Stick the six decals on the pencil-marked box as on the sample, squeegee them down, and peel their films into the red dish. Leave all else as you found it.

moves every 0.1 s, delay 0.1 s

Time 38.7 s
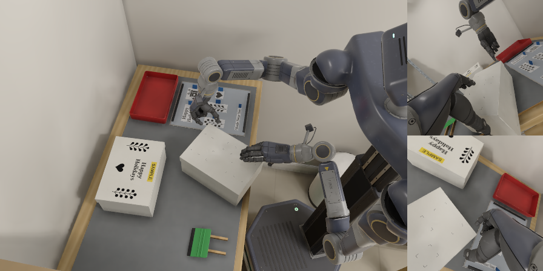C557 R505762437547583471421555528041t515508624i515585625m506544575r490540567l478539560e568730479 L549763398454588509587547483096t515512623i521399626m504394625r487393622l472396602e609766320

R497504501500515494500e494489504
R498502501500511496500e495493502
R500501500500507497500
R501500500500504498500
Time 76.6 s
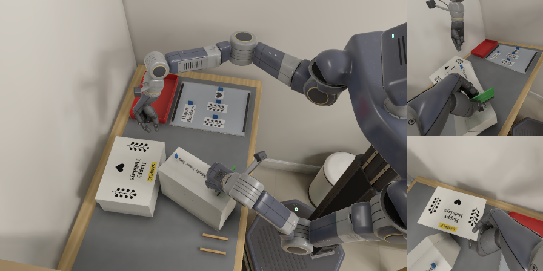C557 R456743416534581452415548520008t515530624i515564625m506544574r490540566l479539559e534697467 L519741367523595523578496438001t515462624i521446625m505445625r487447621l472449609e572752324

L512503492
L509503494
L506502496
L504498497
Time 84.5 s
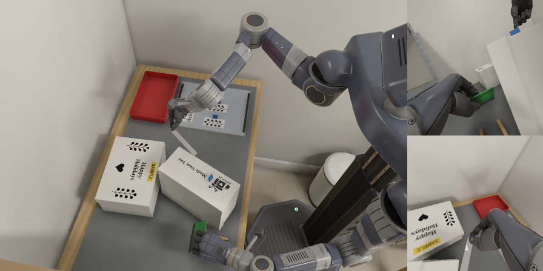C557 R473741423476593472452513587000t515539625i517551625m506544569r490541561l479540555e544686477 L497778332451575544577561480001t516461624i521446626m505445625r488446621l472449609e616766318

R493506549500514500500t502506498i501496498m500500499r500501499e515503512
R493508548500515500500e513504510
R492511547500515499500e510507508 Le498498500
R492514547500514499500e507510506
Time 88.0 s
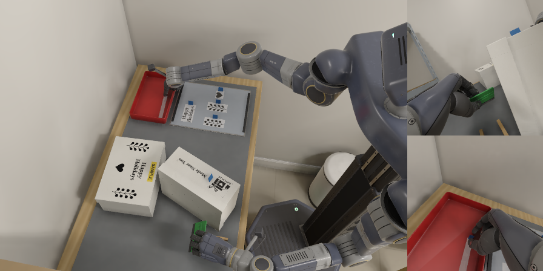C557 R460791500465593494526516595005t515532625i515561625m507543574r490541565l479539559e545712474 L497778332451575544577561480001t516461624i521446626m505445625r488446621l472449609e616766318

R511472479500495501500
R515472467500492502500e519483520
R518476458499490502500e518485517
R519479454499489502500e516489513
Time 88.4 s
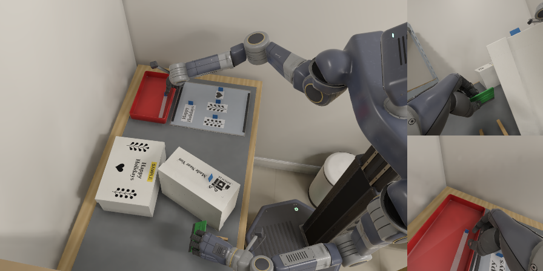C557 R463781492463593491520517597007t515531625i516563625m507544574r490540566l479539560e552707481 L497778333451575544577561480001t516461624i521446626m505445625r488446621l472449609e616766318

R518480453499489502500e514492510
R518481452499489502500e509492507
R518481452499488502500e506491505
R518480453499488502500e505493504 Lt502485494r500502499l500501500
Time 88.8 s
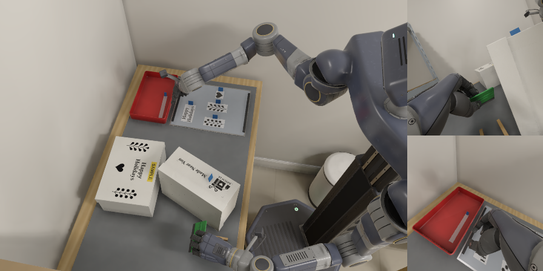C557 R472771469462591483501518598008t515530625i516563625m507544574r490540566l479539560e559702486 L497778332451575544577561480001t516461624i521446626m505445625r488446621l472449609e616766318

R518480453499489502500e500493501
R518480453499489502500e498493500
R518480453499488502500e496492499
R518480453499489502500e493492498
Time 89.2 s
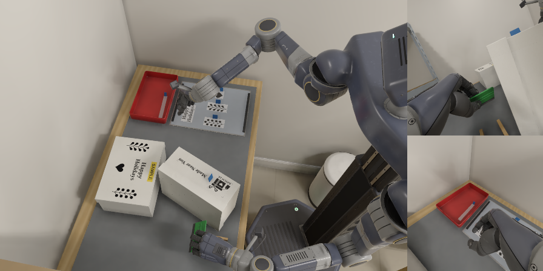C557 R479762448463590476483519597008t515530625i516563625m507544574r490540566l479539560e558698487 L497778332451575544577561480001t516461624i521446626m505445625r488447620l472449609e616766318

R518480453499489502500e489493495
R518481453499489502500e486495492
R518481453499489502500e485496492
R518481453499488502500e482497488
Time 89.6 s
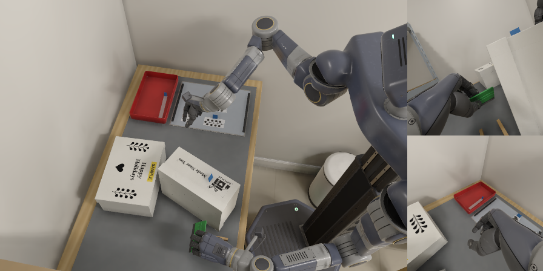C557 R487754428465588469467519592008t515530625i516563625m507544574r490540566l479539560e553696483 L497778332451575544577561480001t516461624i521446626m505445625r488447620l472449609e616766318

R518482453499488502500e479497485
R518483452499489502500e475496481
R518485452499489502500e474497479
R518488451498488502500e474498475
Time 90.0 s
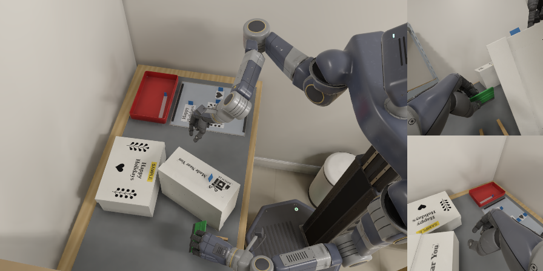C557 R493747409467587463452519586008t515530625i516563625m507544574r490540566l479539560e545694478 L497778332451575544577561480001t516461624i521446626m505445625r488447620l472449609e616766318

R519491451498488502500e474500473
R519493452498488502500e475500470
R518495454498489502500e476500468
R515498461499490502500
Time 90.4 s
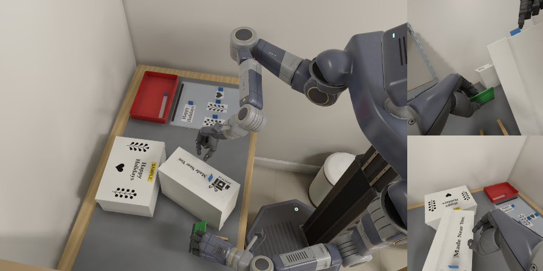C557 R502743385473585455436519574008t515530625i516563625m507544574r490540566l479539560e531694462 L497778332451575544577561480001t516461624i521446626m505445625r488447620l472449609e616766318

R511499472499493501500
R506499484499496500500
R503499494
hold
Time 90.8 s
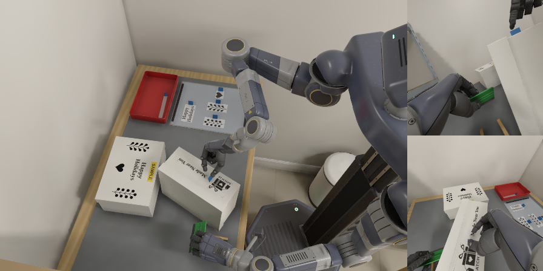C557 R506742374476584451429519568008t515530625i516563625m507544574r490540566l479539560e527695456 L497778332451575544577561480001t516461624i521446626m505445625r488447620l472449609e616766318

hold
hold
hold
hold
R501501500
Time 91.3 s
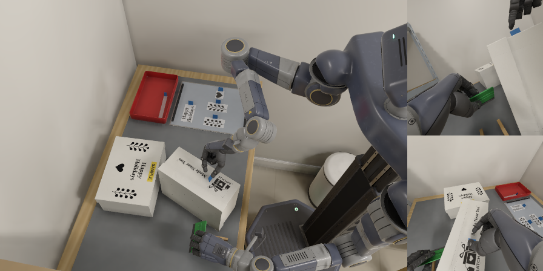C557 R506742374476584451429519568008t515530625i516563625m507544574r490540566l479539560e527695456 L497778332451575544577561480001t516461624i521446626m505445625r488447620l472449609e616766318

hold
Lt500485494i499511495
hold
hold
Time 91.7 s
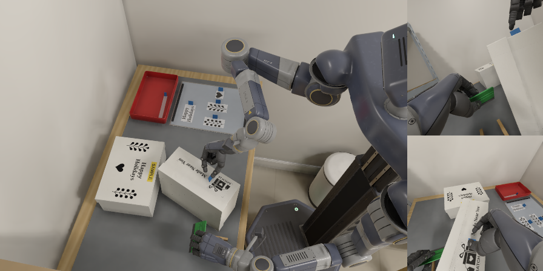C557 R506743374476584451429519568008t515530625i516563625m507544574r490540566l479539560e527695456 L497778332451575544577561480001t515461624i521446625m505445625r488447620l472449609e616766318

R502505500t500503499i500499500
R504511499t500506499i500497499m500500498r500501498l500500498
R504512499t500502500i499500500m499500500r500501500l500499500e499504498
R503510498500500501500t500503499i500498499m500500499r500500498l500500499e499504497
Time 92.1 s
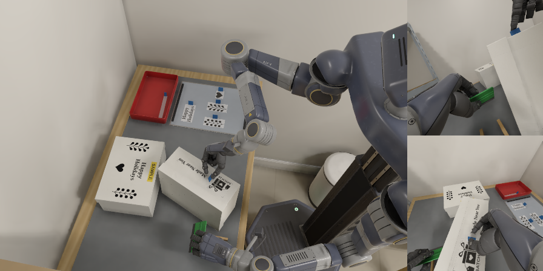C557 R506747374476584451429519568003t515534624i516561625m506544573r490541565l479539559e527697456 L497778332451575544577561480001t515461624i521446625m505445625r488447620l472449609e616766318

R503506499m500500498r500500498l500500498e500504497
R502502499t500498501i500500501m500500501r500500501l500500501
Rt500501500i500499500m500500501r500500501l500500501
Rt500500501i500501501m500500502r500500502
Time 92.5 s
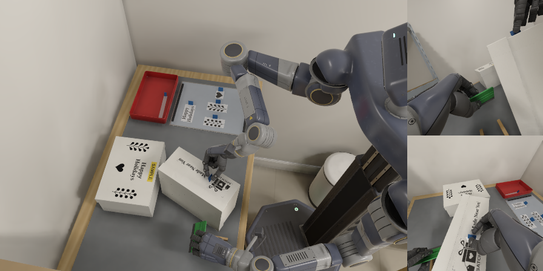C557 R507748374476584451429519568003t515534624i516561625m506543573r490540565l479539559e527698455 L497778332451575544577561480001t515461624i521446625m505445625r488447620l472449609e616765318

Rt500504500i500496500
Ri500498501
Rt500504500i500496500
Rt500504500i501495500
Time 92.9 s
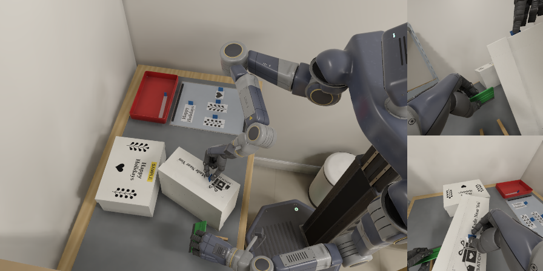C557 R507748374476584451429519568000t515538624i516558626m506544574r490540566l478539559e527698455 L497778332451575544577561480001t515461624i521446625m505445625r488447620l472449609e616765318

Rt500504500i501495500
Rt500501500i501495500
Rt500501499i500498499 Lt501485495l501501499
Rt500504498i500497498m500500498r500500498l501500499
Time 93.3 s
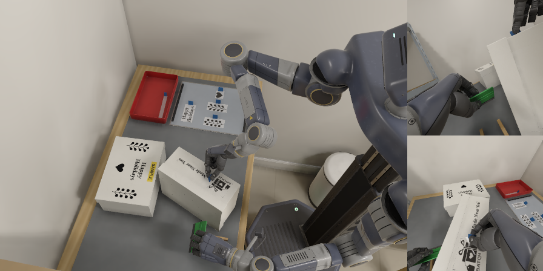C557 R507748374476584451429519568000t515539625i517553626m506544574r490540566l478539559e527698455 L497778332451575544577561480001t515461624i521446625m505445625r488447620l472449609e616765318

Rm500500497r500500497l501500497
Rt501505499m500500497
R501498500500500501500m500500497r500500497
R501497500501500502500m500500497r500501498l500501498
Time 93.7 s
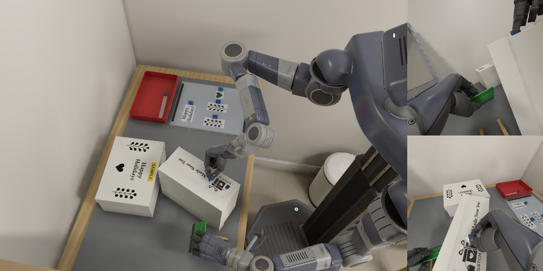C557 R507748373475584451429518568000t515540624i517553625m506544571r490540563l479539557e527698455 L497778332451575544577561480001t516461624i521446625m505445625r488447620l473450608e616765318

R502495500502500503500i501497500
R503492500502500504500r500501499
R503490499502501504500t500503499
R503488499503501504500e494490492
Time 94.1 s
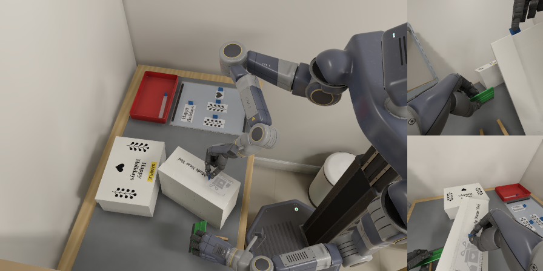C557 R507746374471584453428513568000t515541624i517553626m506544569r490541561l479540555e526697453 L497778332451575544577561480001t516461624i521446625m505445625r488447620l473450608e616765318

R503487499503500503500
R503488499502500503500
R502492500
hold
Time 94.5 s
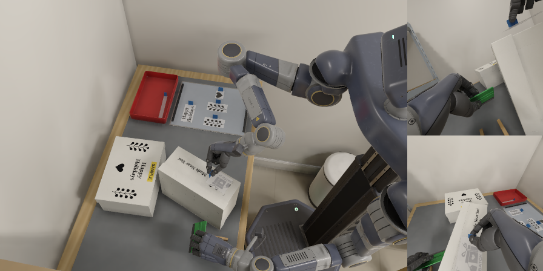C557 R507741373467584457428507569000t515540624i517553626m506544569r490541561l479540555e524693450 L497778332451575544577561480001t516461624i521446625m505445625r488447620l473450608e616766318

hold
hold
R499500509 L501508500500501500500
R496500520500502500500e511496522 L501516500500502500500
R494500533500503500500e519495535 L500520500499503500500e497498500
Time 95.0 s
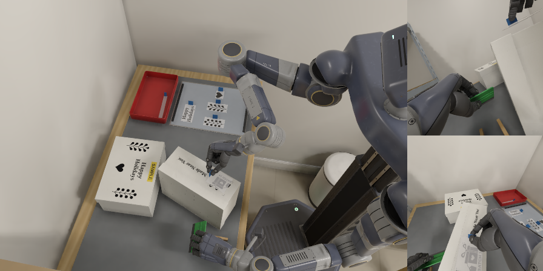C557 R507741376467584457428508569000t515540624i517553626m506544569r490541561l479540555e526692454 L497781332452576545577561479001t516461624i521446625m505445625r488447620l473450608e616766318

R491500544500504500500e528495546 L500520500499503500500e494500499
R489501550500504500500e537495550 L501517500t501485494m500502499l499500500
R487501551500505499500e542495546 L501511500t501489496i499509497
R486503550500505499500e545496542 L501505500t500496499i500503499m500501500r500501500l500501500
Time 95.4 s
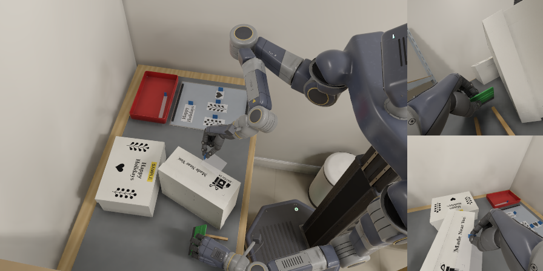C557 R502741396465584459433508574000t515540624i517553626m506544569r490541561l479540555e542690475 L497789332453576545576561477001t516461624i521446625m504445625r488447620l472449608e614766318

R485506549500506500500e544498535 L501501500500500501500t500501500i500499500m500499500r500499500l501500500
R483508549501506500500e540499526 L502501500501499502500t500502500i500498500m500497500r500497500l501498500
R481510548501506500500e537499522 L503501500501497504500t500503500i500497500m500496500r500496500l500496500
R480512547500506500500e532502516 L504501499501495507500t500504500i500496500m500495500r500495500l499495500
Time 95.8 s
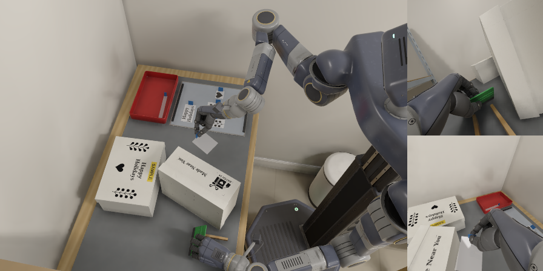C557 R494744418462585462439508579000t515540624i517553626m506544569r490541561l479540555e560689488 L497790332451574545575563478005t516464624i522444626m504443625r488445620l473448609e616766318

R480513546500507499500e525505512 L505501499501494509500t500507500i500492500m500494500r500492501l499490500
R479514544500507499500t502504499e518505508 L505502499501493509500m500495500r500493501l500488501
R478516543500507500500e512506504 L505503499501494508500r500495501l501491501e507501501
R477517543500507500500e507507502 L505506499501496505500l501494500e507498501
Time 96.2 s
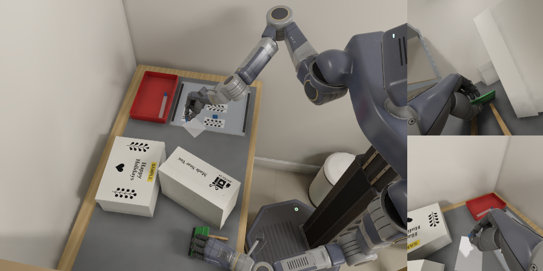C557 R486750436460585465447509584000t515540624i517553626m506544569r490541561l479540555e568691491 L498790332440568542569571485018t515470624i522437626m504437625r488438621l472439609e621766319

R476517542500507500500e503508500 L506508498501497503500r500499500
R477518542500508500500e500508500 L509507498r500499500
R477517542500508500500e497508499 L514503497
R477517542500507499500e493510497 L520500496
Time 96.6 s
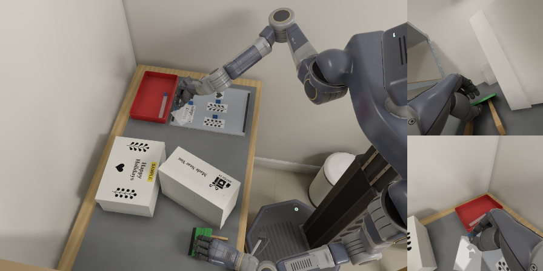C557 R474759458457585470457510590000t516540624i517553626m506544569r490541561l479540555e570695492 L501793331434564540566575488020t516471624i522436626m504436625r488436621l473433609e625765320

R477517542500507499500e491510496 L522498496500501499500t499500500
R477517542500507500500e489510495 L518491497499501496500
R477517541500507500500e484509493 L512483498499501492500
R477517541500508500500e481512491 L506477499498500489500
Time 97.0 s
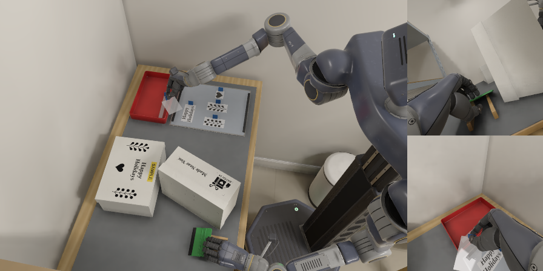C557 R465766475455585473466511593000t516540624i517553626m506544569r490541561l479540555e567698490 L509792330436566540568573487020t515471624i522436626m504436625r488435621l473433609e631764321

R476518541500508500500e480513489 L502475498498500488500
R476519541500507500500e476515486 L501479499499500490500
R478520539501506499500e475516483 L501486498499499492500
R484527529501505500500e476520481 L502493499
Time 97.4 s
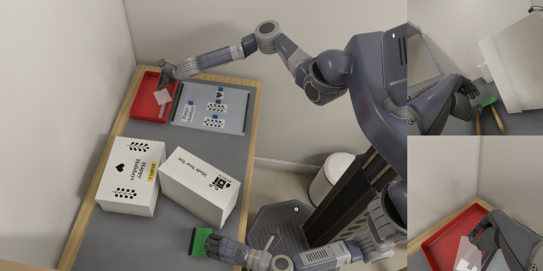C557 R452776496453586478477512597000t516541624i517553626m506544569r490541561l479540555e556705484 L510782330449577537579559485020t515470624i522436626m504436625r488435621l473433609e631764320

R490533517500504500500e480522480
R496529506
R500521500t500503499i500497499 L501500499
R501512499t500501500i500499500
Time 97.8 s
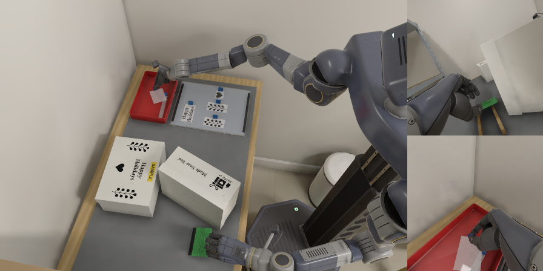C557 R448789503453586480481512598000t516541624i517553626m506544569r490541561l479540555e550713478 L511781330451579537581557485020t515470624i522436626m504436625r488435621l473433609e631764320

R501507498t500499500i500501500
Rt500498500i500502500
Rt501497500i500504500
Rt501495500i500505500
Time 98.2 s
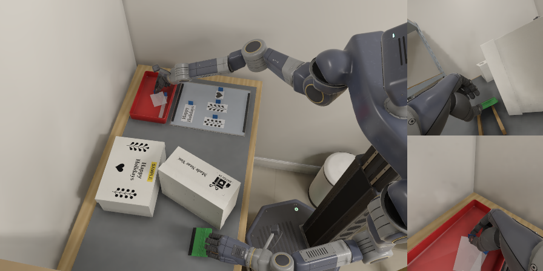C557 R448792503453586481482512598000t515539624i517554626m506544569r490541561l479540555e549715477 L511781330451579537580558485020t515470624i522436626m504436625r488435621l473433609e631764320

Rt500494500i499506500m500500503r500500502l500500502
Rm500500504l500499503
Rm500500502
R502498499m500500502r500500502l500499502
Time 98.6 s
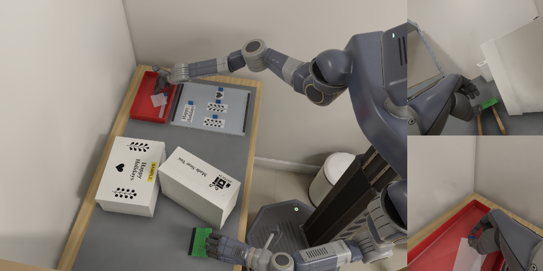C557 R448792503453586481482512598004t516533624i516560626m506544572r490541563l479540557e549715477 L511781330451579537580558485020t515470624i522436626m504436625r488435621l473433609e631764320

Ri499501500m500500502l500500502 L502500499
Rr500500502
L501500499
Rm500500501r500499501
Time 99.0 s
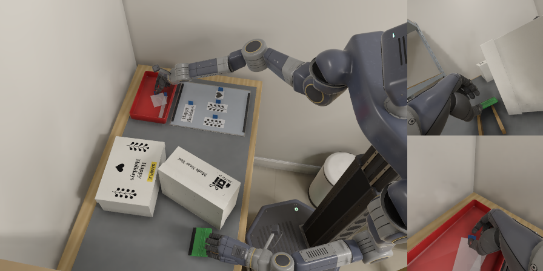C557 R449792503453586481482512598005t516533624i515561626m507544574r490541565l478539560e550714477 L511781330451579537580558485020t515470624i522436626m504436625r488435621l473433609e631764320

hold
R502494499r500499501 L501495501499500500500t500509500i499492500m500491500r500491500l500492500
R504485500 L501488505498499499500t500517500i499483500m500484500r500488500l500486500
R506477493500498499500t500492500i500508500 L501477511496497498500t500524500i500476500m500481501r500481501l499478500
R507473479499495497500t500483500i500516500e508480512 L501465516493496498500t500527500i500474500m500479501r500478501l499477497
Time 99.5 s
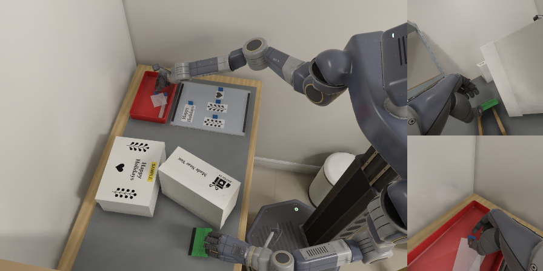C557 R449790503453586481482512598005t516533624i515562626m507544574r490540566l478539560e551713478 L510779331451580536581557485034t515478624i521428626m504428625r488428621l473426609e631764320

R507474465498492495500t500477500i500523500e505478510 L501457519491495498500t501524500i500477499m500472500r500470500l500478493
R507478456498490493500e502482506 L501453520491495498500t500519498i500485499l500486494
R506482451498488491500e497485501 L500454520491495497500i500492499l500491496
R506483451497488491500e495485499 L499456518491494497500i500496499l500497499
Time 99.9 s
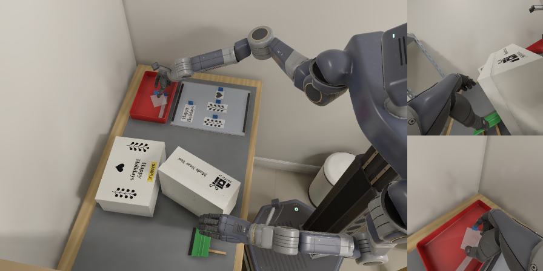C557 R452778487463589473470516594038t515510624i515584626m507544574r490540566l478539560e553703483 L511759340452585520584551483096t515510624i521397625m504396626r487395622l472397603e623765317

R506483450497488492500e492488497 L500463515493494498500
R506483450497488492500e490489495 L501474510495496499500l500499500
R506483451497488492500e488490493 L502484505
R507483451497489491500e487491491
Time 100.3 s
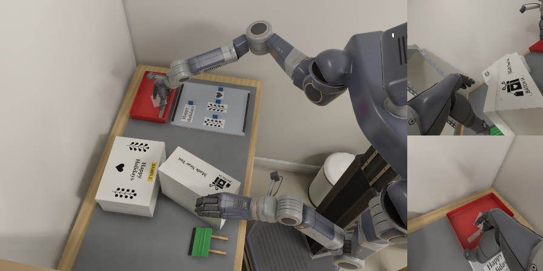C557 R454772468478591465458523588041t515508624i515585626m507544574r490540566l478539560e551699482 L510746345453588509587548485096t515512623i521394624m504394625r488393622l472396602e612766316

R506482450498489492500e483491488 L501499500500500500500
R506483450498488492500e483490487
R506483451497488492500e482491485 L501500499
R506483451497489491500e482493483
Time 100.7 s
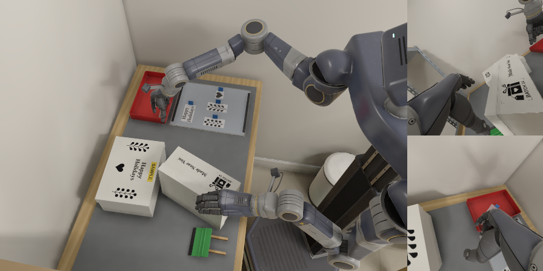C557 R458765443499591459446534577041t515508624i515585626m507544574r490540566l478539560e543693476 L510745346454588509587547485096t515512623i521394624m504394625r488393622l472397603e609766317

R506484451497489492500e481493481
R507485450497489492500
R506483450498489492500
R506483451498488492500
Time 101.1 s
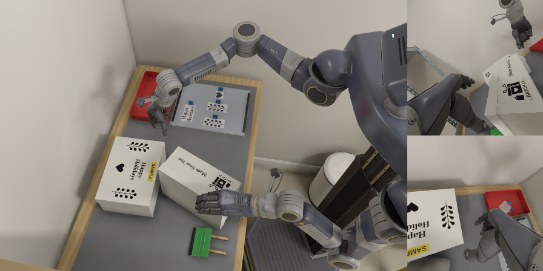C557 R461758422517588457439544566041t515508624i515585626m507544574r490540566l478539560e534691467 L510745346453588509587547485096t515512623i521394624m504394625r488393622l472397603e610766317

R506484450497488492500e479494469
R506484450497489491500
R506484452498489492500
R507485454498489493500
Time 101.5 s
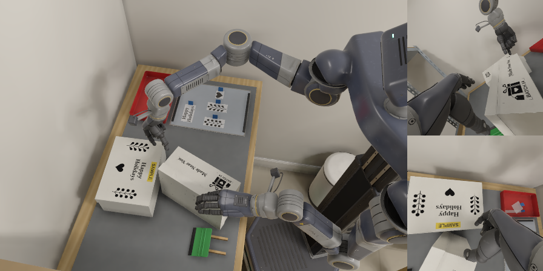C557 R463750400536583458435555553041t515508624i515585626m507544574r490540566l478539560e525689453 L510745346454588509587547485096t515512623i521394624m504394625r488393622l472397603e610766317

R506487461498491494500
R504491472498494496500e491497475
R503495484499497498500
R502498495500499499500
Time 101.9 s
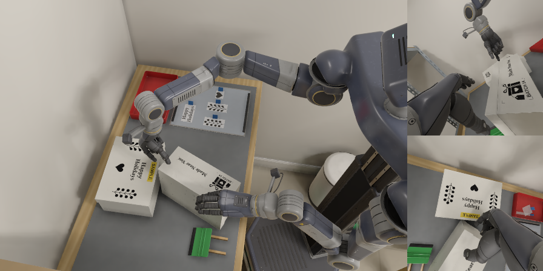C557 R465746385547579461433561543041t515508624i515585626m507544574r490540566l478539560e521687442 L510745346453588509587547485096t515512623i521394624m504394625r488393622l472397603e610765317

hold
R501499501
hold
hold
